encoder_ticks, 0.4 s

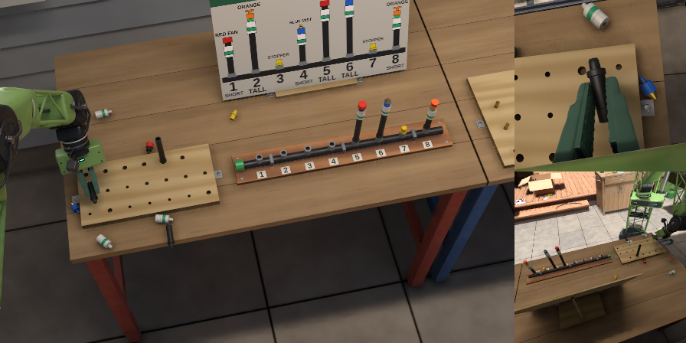R joints -16 49 96 -15 66 -16, 779 153 65, -40 -36 -84, -68 74 1, 14. Torso joints 641. Base. Camera 136 -607 1736, 45 21 -87, 40 -92 -1
1861,2601,3144,1879,2797,1861,14,641,0,0,2048

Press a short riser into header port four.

1893,2591,3146,1869,2738,1881,0,641,0,0,2048
